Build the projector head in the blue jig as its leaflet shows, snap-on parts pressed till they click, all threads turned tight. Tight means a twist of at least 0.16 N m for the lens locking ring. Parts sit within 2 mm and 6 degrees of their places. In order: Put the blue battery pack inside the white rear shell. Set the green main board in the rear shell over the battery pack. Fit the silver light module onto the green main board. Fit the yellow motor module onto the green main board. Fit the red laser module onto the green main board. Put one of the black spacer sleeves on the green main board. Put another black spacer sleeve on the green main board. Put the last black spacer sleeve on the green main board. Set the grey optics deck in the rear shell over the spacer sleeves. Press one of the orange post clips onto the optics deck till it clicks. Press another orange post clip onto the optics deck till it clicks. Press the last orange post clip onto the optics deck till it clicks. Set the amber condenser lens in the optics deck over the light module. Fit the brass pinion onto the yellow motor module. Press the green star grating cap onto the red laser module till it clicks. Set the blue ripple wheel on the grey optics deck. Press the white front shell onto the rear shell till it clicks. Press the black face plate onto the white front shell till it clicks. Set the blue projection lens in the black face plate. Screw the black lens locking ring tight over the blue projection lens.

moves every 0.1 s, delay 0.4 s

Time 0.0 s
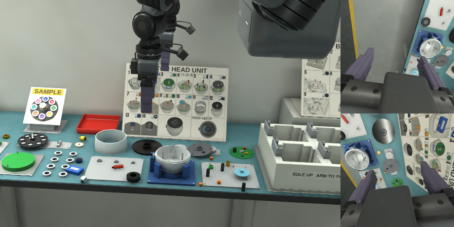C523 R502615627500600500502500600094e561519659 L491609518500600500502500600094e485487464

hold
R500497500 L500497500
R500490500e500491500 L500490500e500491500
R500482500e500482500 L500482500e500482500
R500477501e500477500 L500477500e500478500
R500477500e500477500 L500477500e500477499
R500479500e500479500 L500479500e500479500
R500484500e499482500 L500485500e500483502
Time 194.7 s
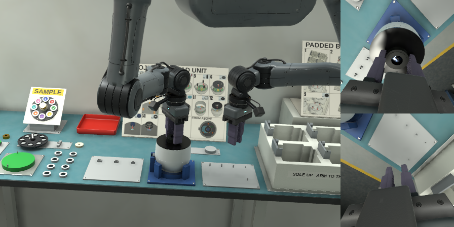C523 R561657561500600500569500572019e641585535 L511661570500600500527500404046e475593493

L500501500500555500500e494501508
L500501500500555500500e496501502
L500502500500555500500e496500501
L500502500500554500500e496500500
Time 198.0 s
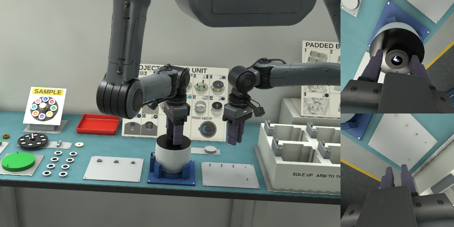C523 R561657561500600500569500572019e641585535 L512661570500600500544500410058e477592488

L500500501500445500500
L499500500500445500500
L500500499499445500500e509504510
L500500500500445500500
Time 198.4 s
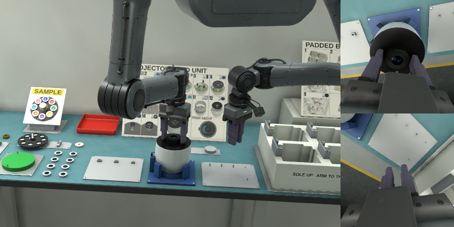C523 R561657561500600500569500572019e641585535 L511661570501600500596499474058e478592488

L501500501500445500500
L499501500499445500500
L500500500500444500500e512502509
L500500500500444500500e505501505
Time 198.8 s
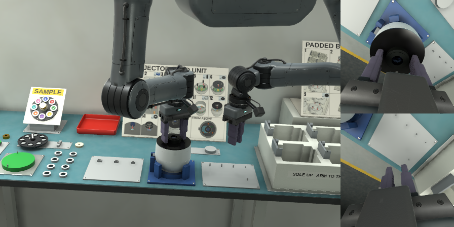C523 R561657561500600500569500572019e641585535 L511661570500600500583500555058e480593491

L500500499499445500500e499500502
L499500500499446500500e499499501
L500500501500446500500e499500500
L500500500500450500500e499500500
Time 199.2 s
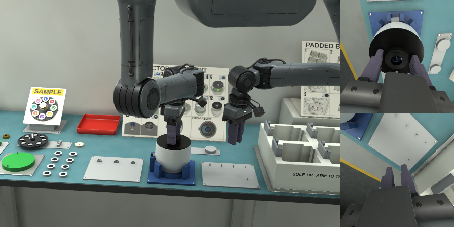C523 R561657561500600500569500572019e641585535 L512661571501600501513499599058e487594495

L500500499500456500500e498500500
L500500500500467500500
L500500500500478500497e500500500
L500500500500488500500
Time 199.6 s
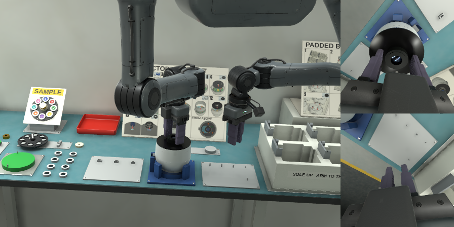C523 R561657561500600500569500572019e641585535 L512661570500600500428500569058e486594495

L499500500
hold
L501500500500500500500
L500500500500500500497
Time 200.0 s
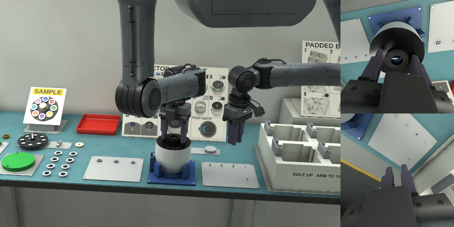C523 R561657561500600500569500572019e641585535 L512661570500600500406500533058e487594495

hold
L500500500500500500497
hold
L500500500500500500497
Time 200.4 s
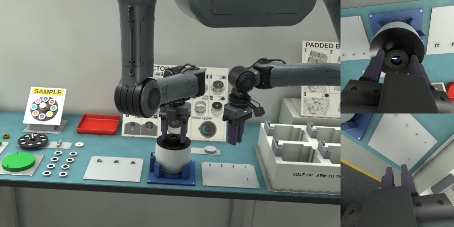C523 R561657561500600500569500572019e641585535 L511661570500600500404500530055e487594495

hold
L500500500500500500497
hold
L500500500500500500497
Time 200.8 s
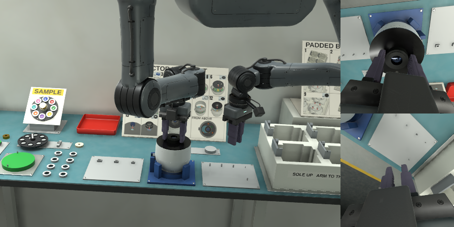C523 R561657561500600500569500572019e641585535 L511661570500600500404500530046e487594495

L500500500500500500497
L500500500500500500497
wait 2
L500500500500509500500
L500500500500519500500
L500500500500530500500
L500500500500539500500
L500500500500547500500
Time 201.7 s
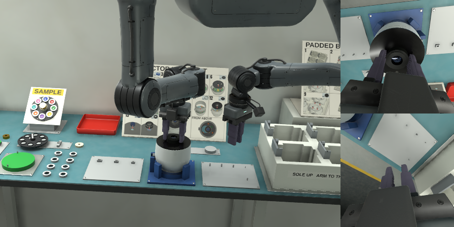C523 R561657561500600500569500572019e641585535 L511661570500600500405500531046e487594495

L500500500500553500500
L500501500501556500500
L500501500501555500500
L500501500500555500500
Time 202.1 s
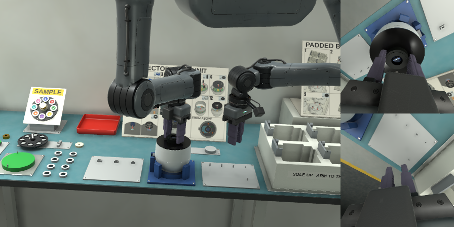C523 R561657561500600500569500572019e641585535 L511661570500600500433500574046e483594493

L500501501500556500500
L500501500501556500500
L500501500501555500500
L500501501500555501500
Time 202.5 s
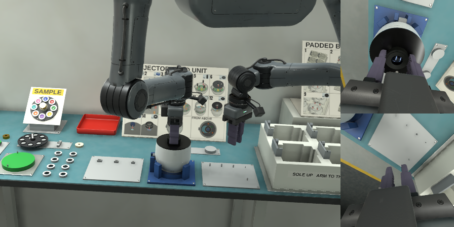C523 R561657561500600500569500572019e641585535 L511661570500600500511500599046e479593490

L500501501500556500500
L499501500500556500500
L500501500501555500500
L499501501500555500500
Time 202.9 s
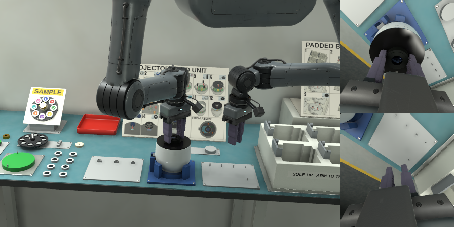C523 R561657561500600500569500572019e641585535 L511661570500600500582500557046e477592488

L500501501500556500500
L500501501500555500500
L500501501500555500500
L499501501501556500497e495502514
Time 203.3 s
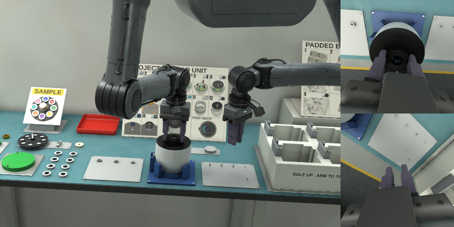C523 R561657561500600500569500572019e641585535 L512661570500600500597500474046e476592488

L499502501501556500500
L500502501500555501500
L500502500500555501500
L500502500500555500500
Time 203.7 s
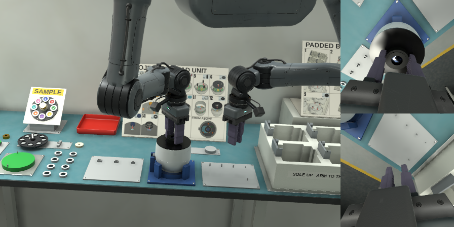C523 R561657561500600500569500572019e641585535 L511661570500600500534500406046e475593493

L500502500500556500500e493501514
L500502500500556500500e495500506
L500502500500555500500e496499501
L500502500500550500500e496499500
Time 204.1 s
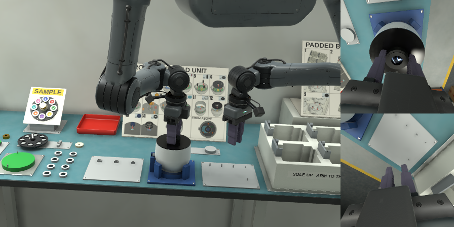C523 R561657561500600500569500572019e641585535 L511661570500600500461500408046e474594498

L500502500500544500500e497500501
L500502500500538500500e496500503
L500502501500532500500e497500502
L500502501500529500500e496500502
